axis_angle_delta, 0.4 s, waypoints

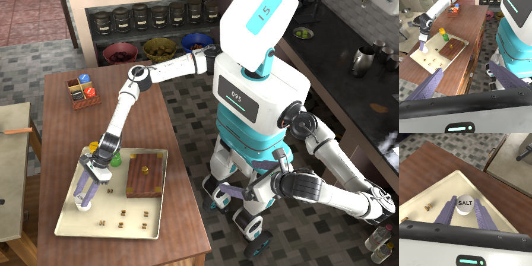R 734 -176 60, 62 3 -78, 5 -100 0, 49. L 340 234 337, 3 -76 -65, -100 -3 0, 128. Base. Camera 819 601 1164, -44 -52 -74, -79 62 3

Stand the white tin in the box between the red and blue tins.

right position: 0.0 -0.1 1.6; gripper: 4.4
base: 0.0 0.0 0.0
